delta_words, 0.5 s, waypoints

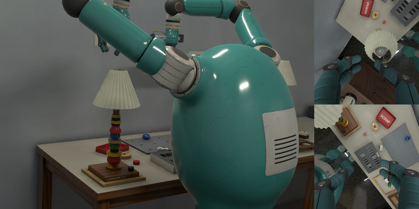R 60 207 1781, -1 100 1, -6 -1 100, 55, tips 0 -37 145, 12 36 146, -12 36 146. L -155 137 1631, -18 98 6, 92 19 -35, 28, tips 0 25 146, 12 -19 146, -12 -19 146. Base. Camera 601, 1 19 98, 100 -7 0

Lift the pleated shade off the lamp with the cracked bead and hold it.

R left 1 tipaway 0 open 5t500497500i500502500m500502500 L right 2 down 17 away 7 cw 6 tipleft 1 close 16t500494500i500501500m500501500 B500500500
